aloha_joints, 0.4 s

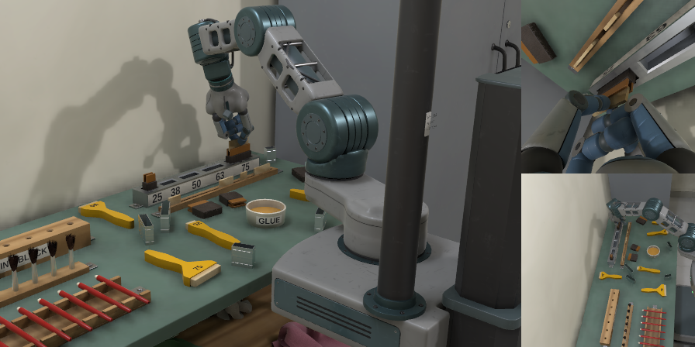R joints 22 -11 48 66 39 52 -46, 685 -311 90, 4 -40 -91, 100 2 4, 0, tips 0 -9 157, -15 0 128, 0 10 157, 23 0 97. Torso joints 566. Base. Camera -534 1012 615, 62 -72 -33, -75 -66 2
[0.389, -0.185, 0.841, 1.147, 0.676, 0.907, -0.805, 0.00, 0.000, -0.009, 0.157, -0.015, 0.000, 0.128, 0.000, 0.010, 0.157, 0.023, 0.000, 0.097, 0.566, 0.000, 0.000, 0.000]

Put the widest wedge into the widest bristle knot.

[0.392, -0.187, 0.849, 1.163, 0.655, 0.888, -0.781, 0.00, 0.000, -0.003, 0.154, -0.018, 0.000, 0.125, 0.000, 0.002, 0.153, 0.024, 0.000, 0.098, 0.566, 0.000, 0.000, 0.000]
